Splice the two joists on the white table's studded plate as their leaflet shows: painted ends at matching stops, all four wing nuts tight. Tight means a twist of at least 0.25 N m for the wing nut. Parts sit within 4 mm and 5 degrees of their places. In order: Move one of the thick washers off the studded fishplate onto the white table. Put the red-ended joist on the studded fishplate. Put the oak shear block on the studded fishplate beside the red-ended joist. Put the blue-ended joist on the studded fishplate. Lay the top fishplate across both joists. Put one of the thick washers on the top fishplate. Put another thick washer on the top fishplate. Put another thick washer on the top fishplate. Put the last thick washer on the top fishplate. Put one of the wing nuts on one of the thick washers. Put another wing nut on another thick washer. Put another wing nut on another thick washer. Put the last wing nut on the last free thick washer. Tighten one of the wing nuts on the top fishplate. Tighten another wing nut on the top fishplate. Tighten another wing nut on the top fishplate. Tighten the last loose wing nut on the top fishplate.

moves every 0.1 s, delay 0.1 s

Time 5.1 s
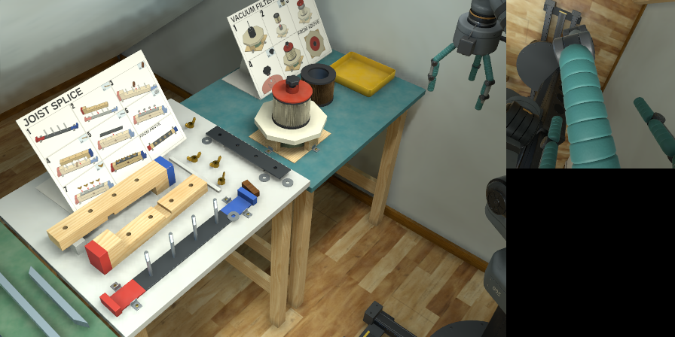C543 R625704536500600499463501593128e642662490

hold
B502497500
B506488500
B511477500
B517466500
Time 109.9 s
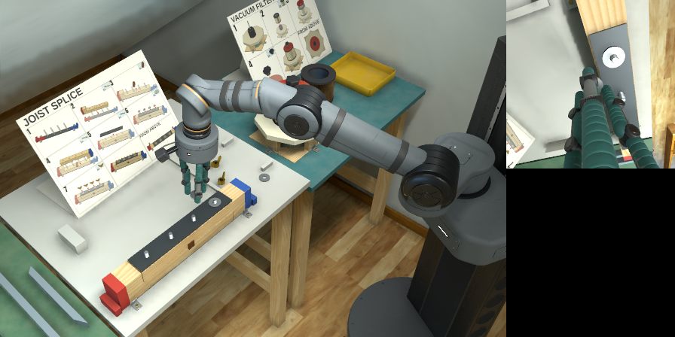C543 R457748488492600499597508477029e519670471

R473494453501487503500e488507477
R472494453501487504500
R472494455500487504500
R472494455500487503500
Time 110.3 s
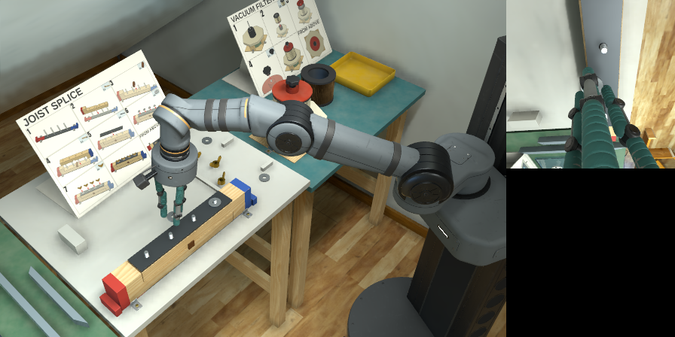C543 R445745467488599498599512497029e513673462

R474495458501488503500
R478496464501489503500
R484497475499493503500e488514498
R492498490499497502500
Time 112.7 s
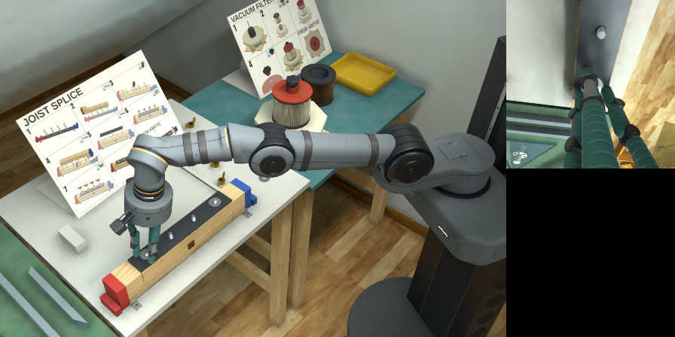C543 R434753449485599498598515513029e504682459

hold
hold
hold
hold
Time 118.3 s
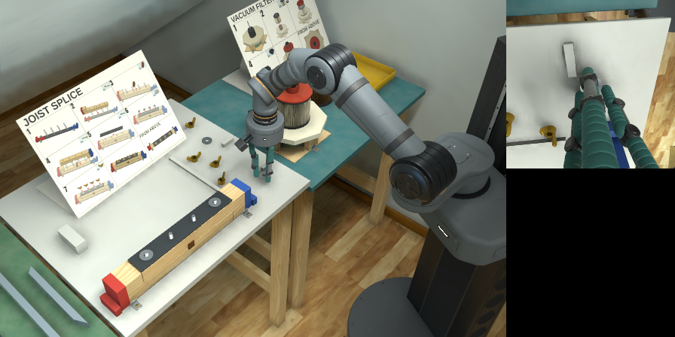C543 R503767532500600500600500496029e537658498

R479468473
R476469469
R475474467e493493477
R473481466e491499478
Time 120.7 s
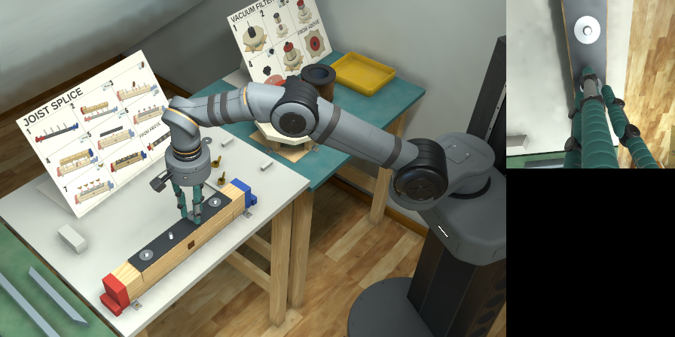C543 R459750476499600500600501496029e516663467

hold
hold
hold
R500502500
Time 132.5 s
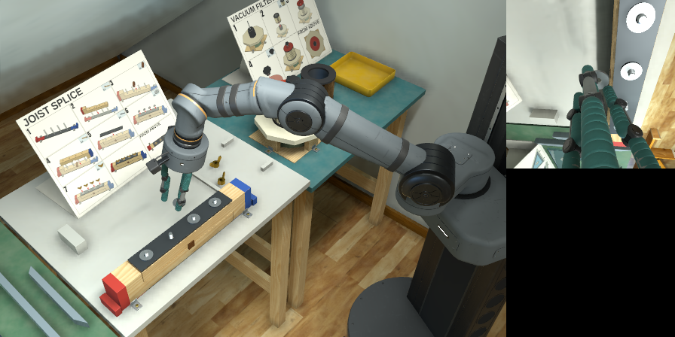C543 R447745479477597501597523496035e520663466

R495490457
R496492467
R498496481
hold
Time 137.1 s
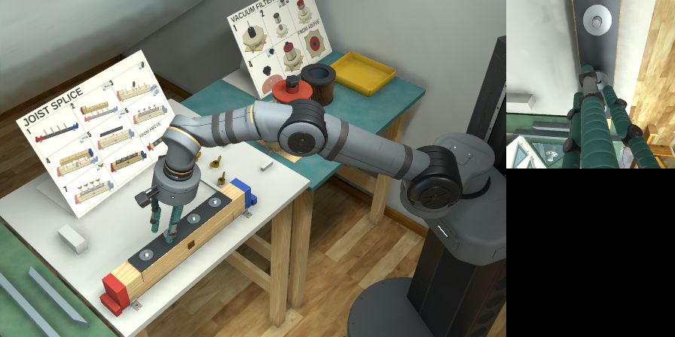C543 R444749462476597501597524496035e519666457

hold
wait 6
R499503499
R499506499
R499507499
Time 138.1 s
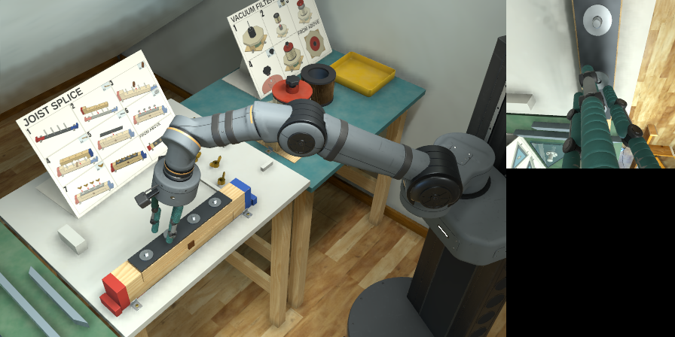C543 R444750462477597500597523496035e519667457

R499507499
hold
hold
hold
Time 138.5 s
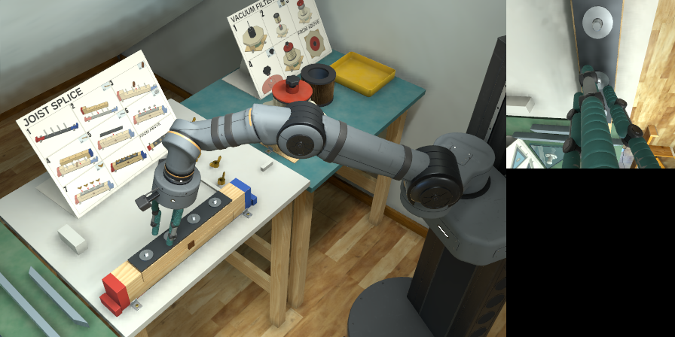C543 R444752463476597501597524496035e519668457

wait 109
R500501499500500500515
hold
hold
R500500500
hold
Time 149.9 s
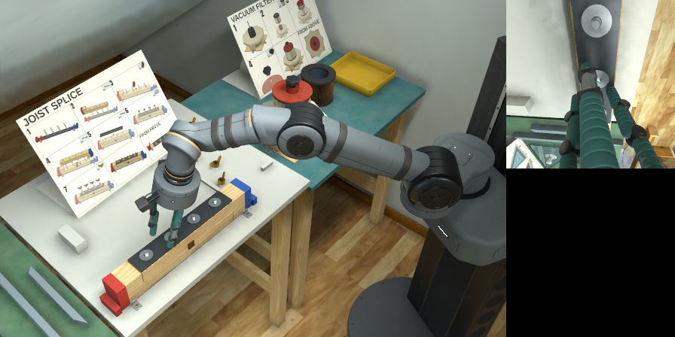C543 R444752462476597501597524496050e519668456

hold
R500497501
R502487503
R503481508500498501500
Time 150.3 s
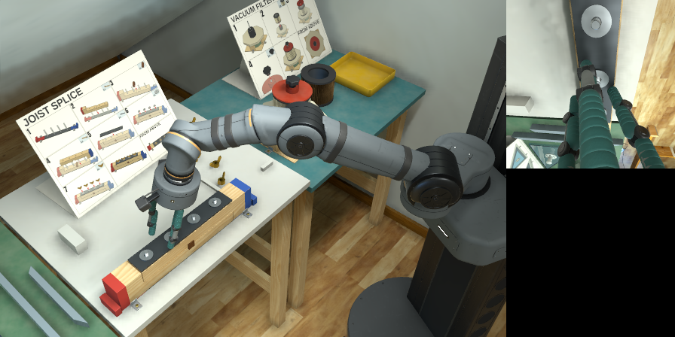C543 R444751462477597501597523496050e519666457

R503486523502495502500
R502496537503492502500e505497518
R502502548503490502500e505500525
R503505553503489503500e505501529
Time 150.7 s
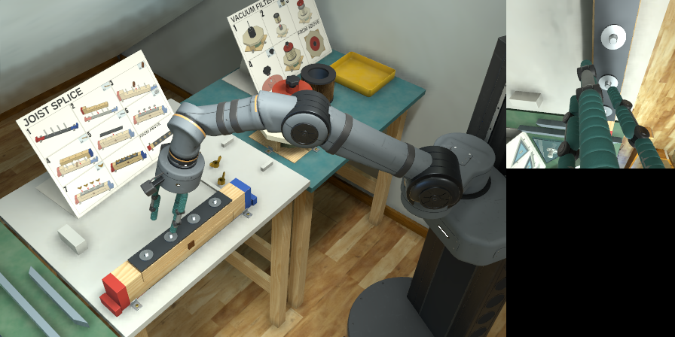C543 R445746474474596501596526506050e522664464

R503506555504489504500
R503507554505489504500
R503507554505489503500
R503507555505489503500
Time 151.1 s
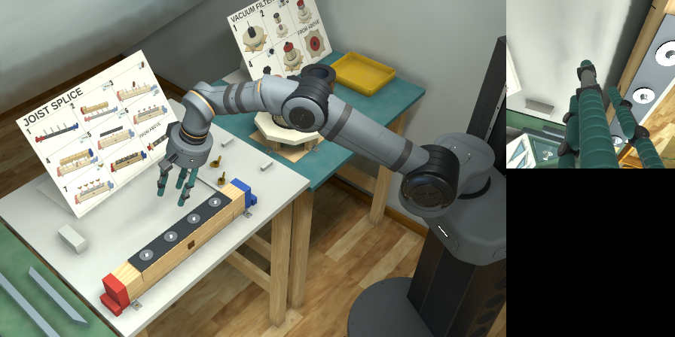C543 R446749498468595502592531524050e523665477

R503506556505489503500
R503506554505489503500
R503507553505488504500
R503507554505488504500
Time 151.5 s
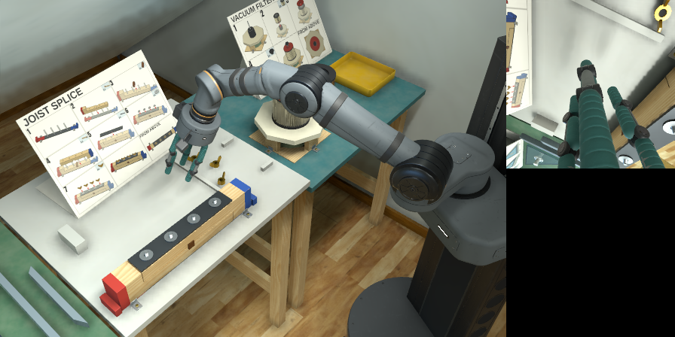C543 R447752522463593503585532542050e523668493

R503506555506489504500
R503506554506490503500e502515534
R503507553506490503500e501518536
R503507554506489504500
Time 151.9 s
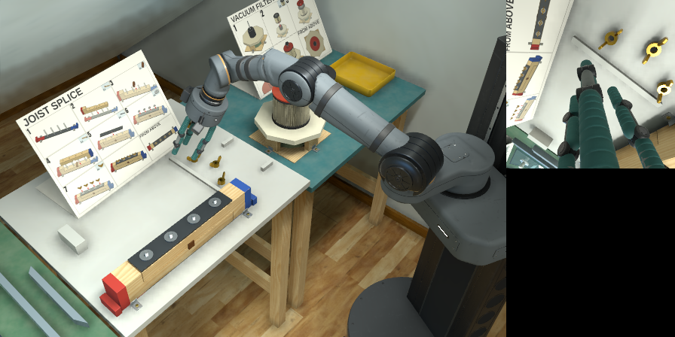C543 R448755546458591504575532558050e523674509

R503506554506489504500
R503506555506489504500
R503506554507490504500
R503506553507490504500
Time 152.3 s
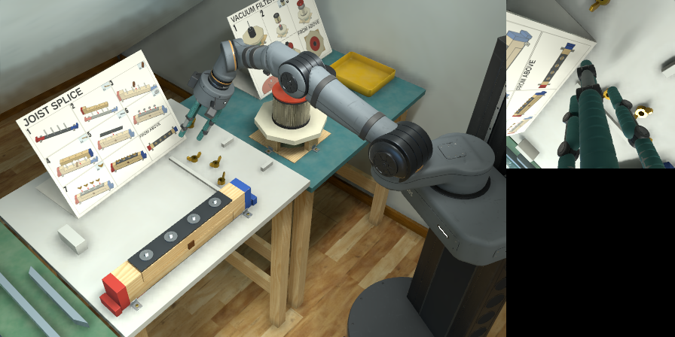C543 R450758570453588504562530573050e525682527

R502506549506490504500
R502506545505492503500
R501507535504494503500
R500507523503496503500
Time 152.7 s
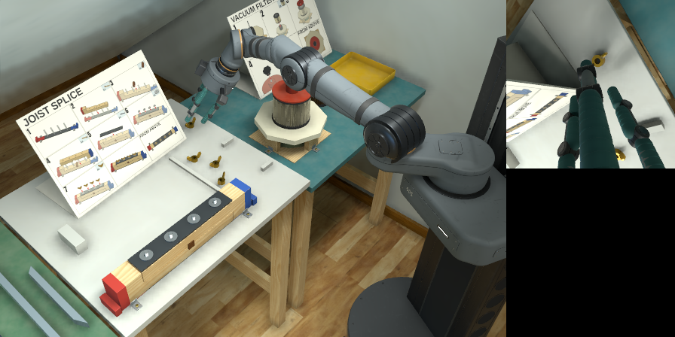C543 R451761591449586505550525583050e527690545

R499504510502498502500
R499501502
hold
hold
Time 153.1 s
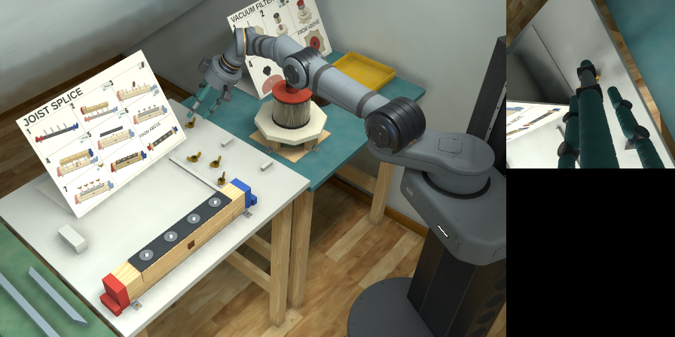C543 R451762595447585505547524585050e528692547

hold
R500500500500500500471
hold
hold
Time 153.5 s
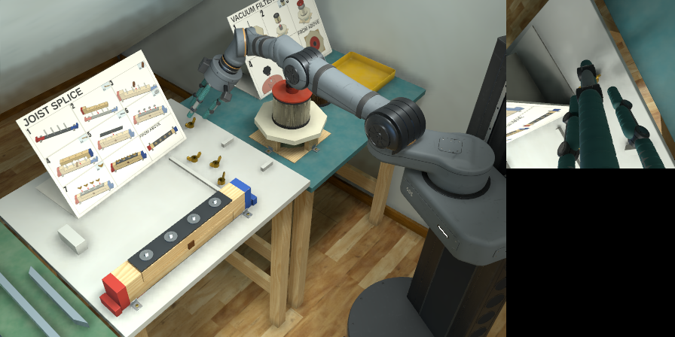C543 R451762595447585505547524585046e528692547

hold
hold
hold
hold
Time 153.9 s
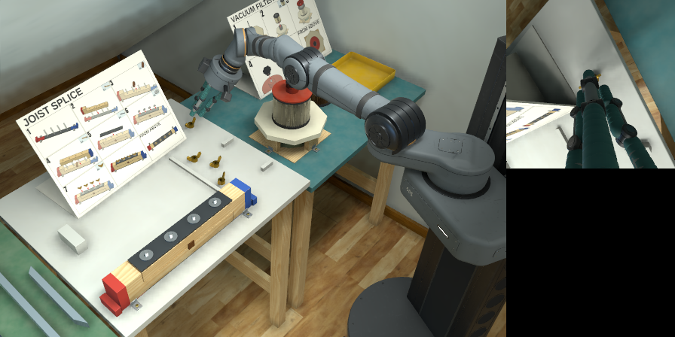C543 R451762595447585505547524585021e528692547

R498508500
R494518501500500499500
R493520501
R494515501
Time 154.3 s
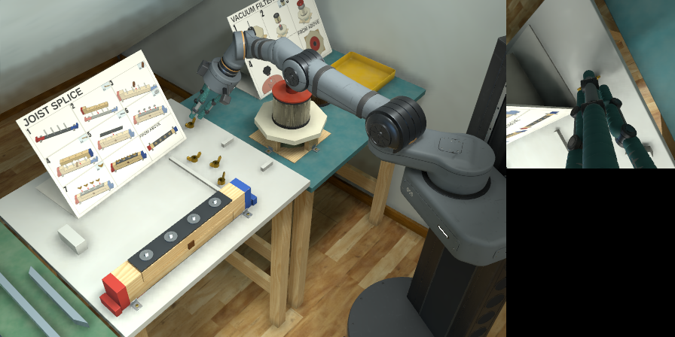C543 R449767595448585505548524585021e527696549

R496507500
R499502500
hold
hold
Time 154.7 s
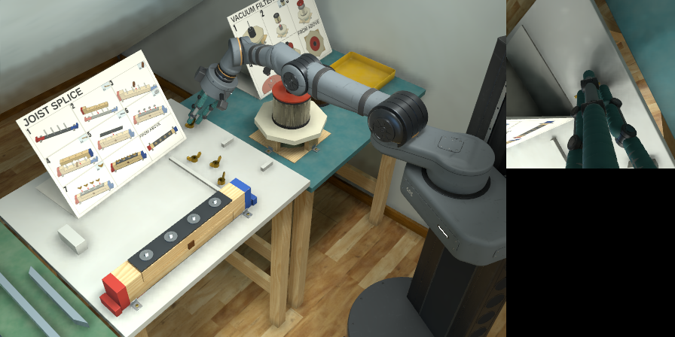C543 R448770595448585505548524585021e527698550

R500500500499500500479
hold
R500500501500500500500
hold
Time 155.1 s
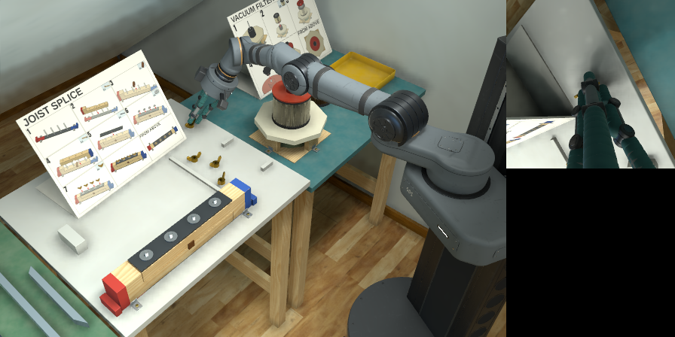C543 R448770595448585504548525584010e528698550

hold
hold
hold
hold
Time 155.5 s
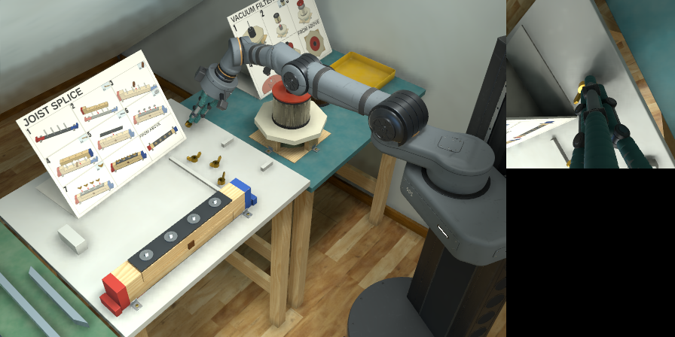C543 R448770595448585505548524584006e528698550

hold
R501492497
R502480492
R501471480499500498500e494474480
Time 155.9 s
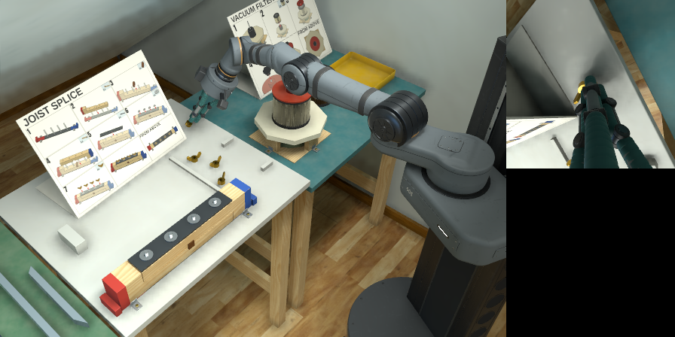C543 R448768594448585504548525584005e527694548

R499467470498500496500e492471475
R497471463498499496500
R496478459498499496500
R496486455497499495500
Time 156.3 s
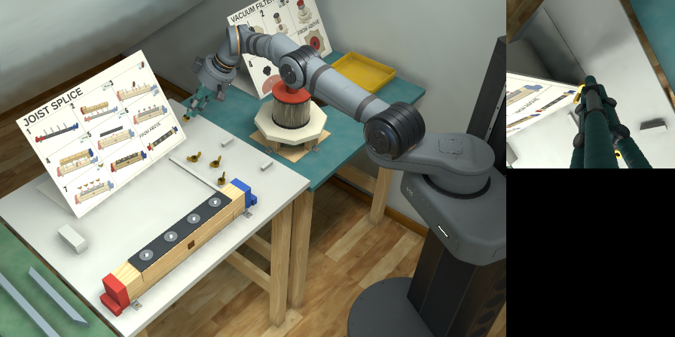C543 R448755581450587502548525584005e524682535

R495491453497499495500
R495495450497500495500
R495495447497499495500
R494495446497499495500
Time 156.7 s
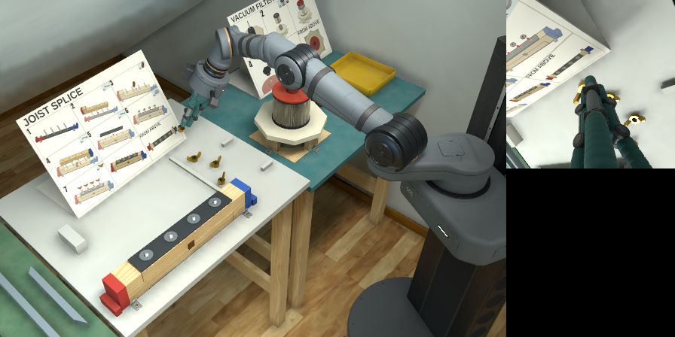C543 R446751561456590499549525583005e521675521

R494495446496499495500
R494495446496499495500
R494494445497499495500
R495494445497499495500
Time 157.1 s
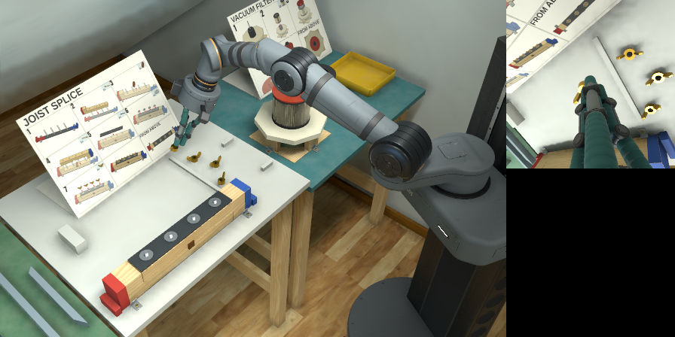C543 R443748537462592494550526583005e518669506

R495495446496499496500e494496471
R494495446496499496500
R494495446497499495500
R494494445497499495500
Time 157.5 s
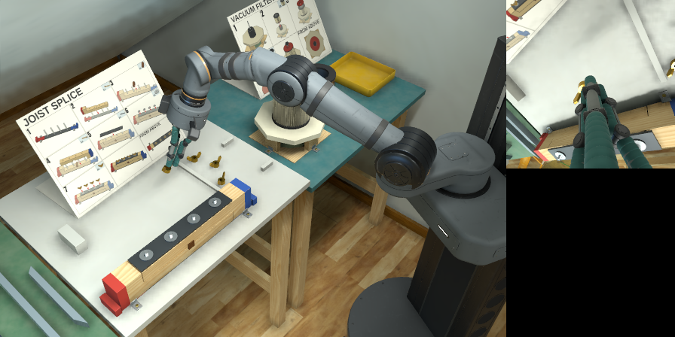C543 R441746513468594489550527582005e516667493

R494494446497499496500
R495494447497499496500
R495494446496499496500
R494495446496499496500
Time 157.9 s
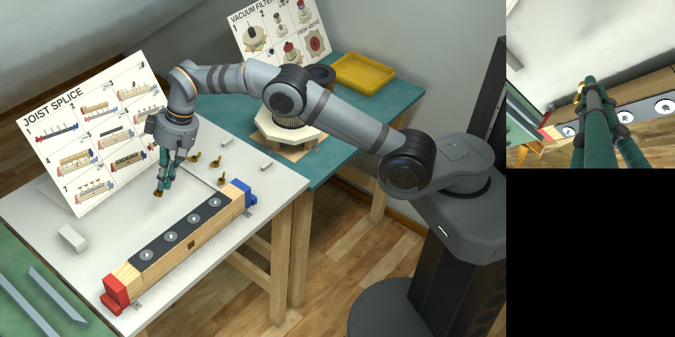C543 R439743489475596485551526582005e513665482

R494495447496499496500
R494495449497500496500
R494494452497500497500
R495495457497499497500
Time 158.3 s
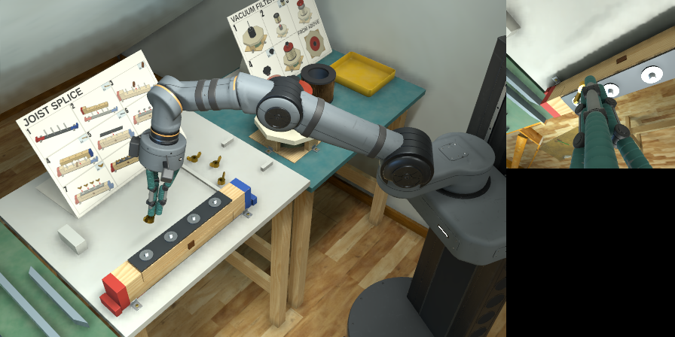C543 R436741466482596480552527581005e508668473

R496496462497499497500
R497497476
R499499491498500500500
hold
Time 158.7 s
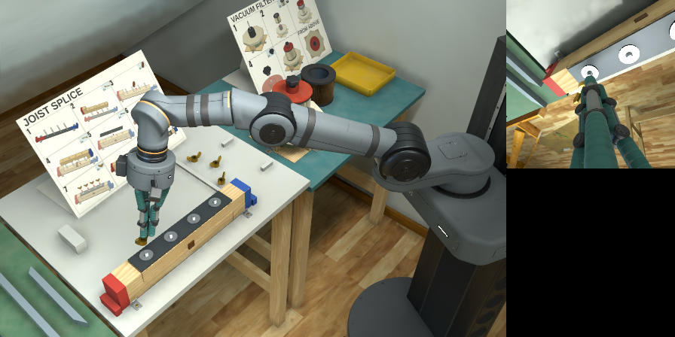C543 R435739452485596478553527581005e505671469

R500500501
hold
R501504498504500499500
R502509498509500497500
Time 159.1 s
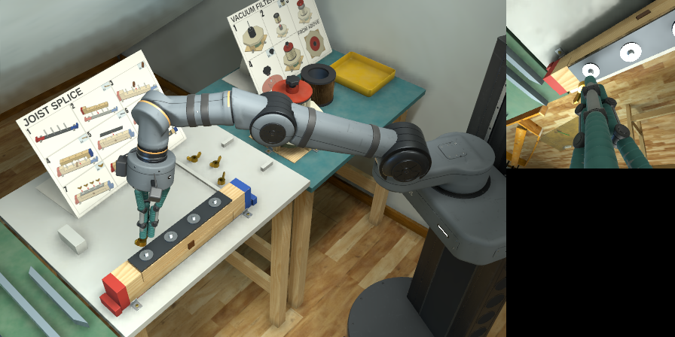C543 R435740453485596477553527580005e505672469

R502514498509500497500
R501516500506500498500
R501512500
R500509500
